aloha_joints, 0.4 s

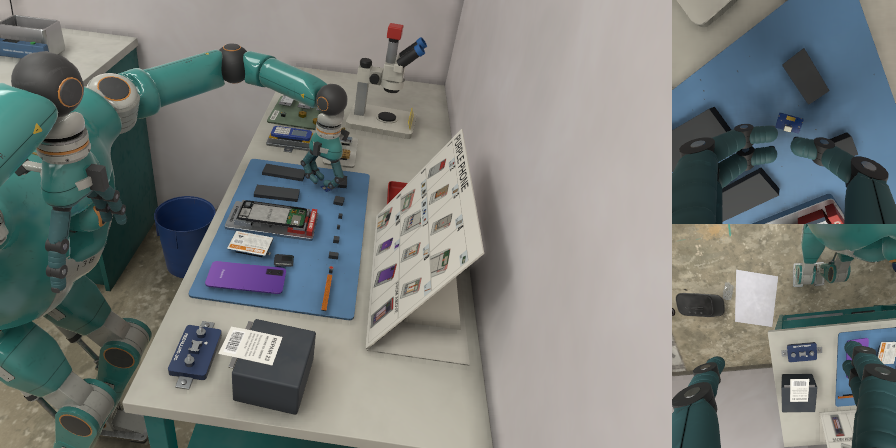R joints 142 95 -61 125 136 -112 -16, 307 -251 275, 0 0 -100, 0 100 0, 126, tips 0 -75 146, 12 74 147, -12 74 147. L joints 96 83 -63 89 -86 91 -2, 547 378 24, -3 2 -100, 85 -53 -3, 12, tips 0 15 130, 12 -14 131, -12 -14 131. Torso joints 361. Base. Camera 694 -777 782, -7 79 -60, 98 15 9
[1.673, 1.443, -1.097, 1.562, -1.499, 1.595, -0.029, 0.10, 0.000, 0.015, 0.130, 0.012, -0.014, 0.131, -0.012, -0.014, 0.131, 2.477, 1.654, -1.067, 2.185, 2.382, -1.956, -0.279, 1.00, 0.000, -0.075, 0.146, 0.012, 0.074, 0.147, -0.012, 0.074, 0.147, 0.361, 0.000, 0.000, 0.000]

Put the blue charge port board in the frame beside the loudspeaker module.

[1.660, 1.437, -1.100, 1.564, -1.508, 1.579, -0.022, 0.10, 0.000, 0.015, 0.130, 0.012, -0.014, 0.131, -0.012, -0.014, 0.131, 2.476, 1.654, -1.067, 2.184, 2.382, -1.956, -0.279, 1.00, 0.000, -0.075, 0.146, 0.012, 0.074, 0.147, -0.012, 0.074, 0.147, 0.361, 0.000, 0.000, 0.000]
